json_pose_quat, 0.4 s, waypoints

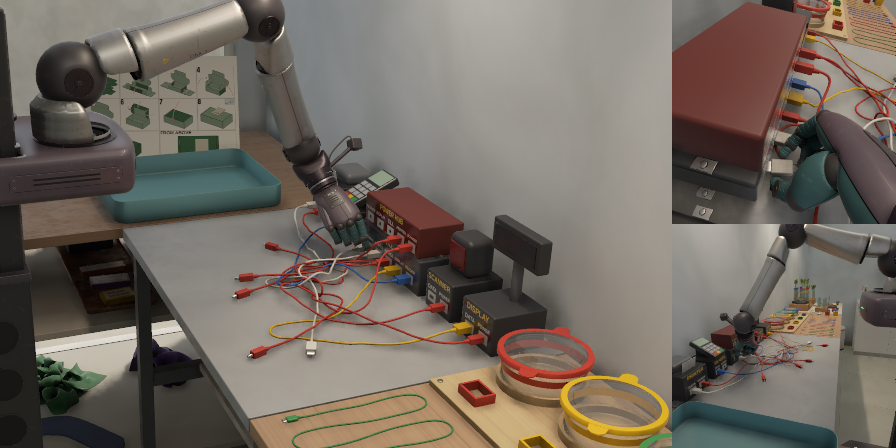R 639 21 34, 44 0 -90, -10 -99 -5, 14, tips 12 27 124, 15 68 125, 7 44 67, -10 40 60, -22 40 55. Base. Camera -231 -1652 799, 41 84 -36, 91 -42 4
{"arm": {"position": [0.639, 0.021, 0.034], "rotation": [0.015, -0.972, 0.054, -0.226], "gripper": 0.014, "thumb": [0.012, 0.027, 0.124], "index": [0.015, 0.068, 0.125], "middle": [0.007, 0.044, 0.067], "ring": [-0.010, 0.040, 0.060], "little": [-0.022, 0.040, 0.055]}, "base": [0.000, 0.000, 0.000]}

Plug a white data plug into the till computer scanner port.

{"arm": {"position": [0.628, 0.020, 0.032], "rotation": [0.008, -0.974, 0.042, -0.221], "thumb": [0.015, 0.026, 0.125], "index": [0.015, 0.067, 0.125], "middle": [0.006, 0.043, 0.074], "ring": [-0.010, 0.040, 0.066], "little": [-0.021, 0.039, 0.060]}}
